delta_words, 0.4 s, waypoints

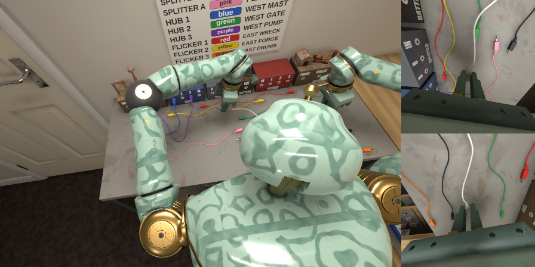R 402 604 441, 16 99 4, -24 0 97, 11. L 33 605 472, -17 98 0, -1 0 -100, 11. Base. Camera 692, -8 86 51, 100 9 0

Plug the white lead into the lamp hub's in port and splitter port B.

R left 100 up 21 away 33 ccw 26 close 11 L left 29 up 21 away 19 cw 25 close 11 B500500500
